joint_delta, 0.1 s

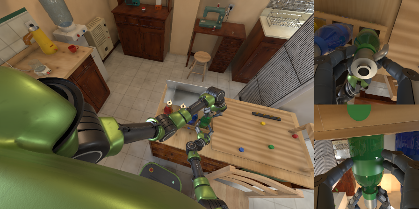R joints -26 -5 68 -97 -58 20, 572 -130 105, 97 14 -19, -14 99 0, 51, tips 0 -33 145, 12 35 146, -12 36 147. L joints -30 34 63 26 -72 132, 604 -129 206, -2 6 -100, 25 -97 -6, 31, tips 0 24 144, 12 -25 146, -12 -24 146. Torso joints 824. Base. Camera 94 30 965, 47 24 -85, 45 -89 0

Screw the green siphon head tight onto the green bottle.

R501500499498503501485t500502500i500496499m500496500 L497493511479517546485t500473488i500522493m500523492 B500500500
